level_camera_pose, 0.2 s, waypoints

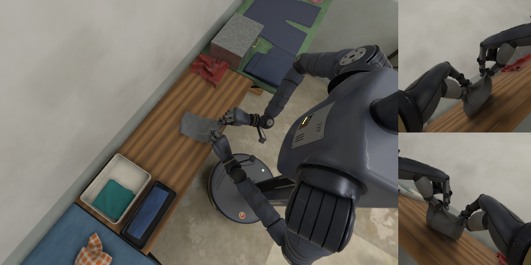R 159 775 374, -86 51 3, -51 -86 3, 0, tips 15 38 126, 23 50 126, 7 51 126, -10 40 58, -21 40 53. L 121 776 313, -43 51 75, 26 86 -44, 0, tips 16 -38 125, 26 -47 125, 9 -50 126, -10 -40 59, -21 -40 53. Base. Camera 876, 6 92 38, 100 -7 0
R540694343414551503449414503000t500500500i500500500m500500500r500500500l500500500 L530694328457551575526586456000t500500500i500500500m500500500r500500500l500500500 B500500500

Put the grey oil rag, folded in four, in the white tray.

R537688345415552503448415504000t502528489i497487494m498487493r499501499l500501499 L527688330460552575526585455000t502474489i494511496m496512493r500499499l500499499
